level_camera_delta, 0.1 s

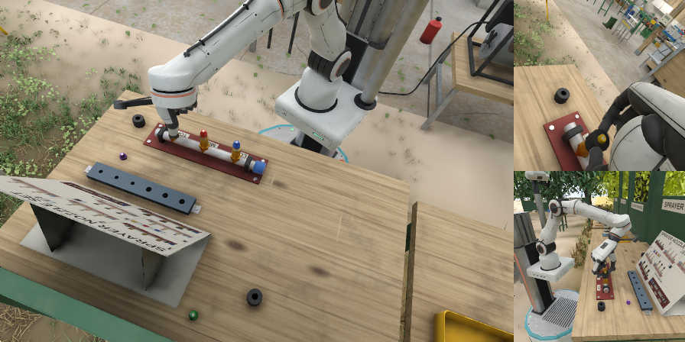R -180 678 593, -1 100 -1, -22 0 98, 15, tips 25 40 155, 25 89 156, 9 64 89, -15 61 80, -31 60 72. Camera 767, 8 83 55, 100 -9 0

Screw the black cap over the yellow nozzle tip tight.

R500501499501544499485t501513495i502488495m500500500r500500500l501500500
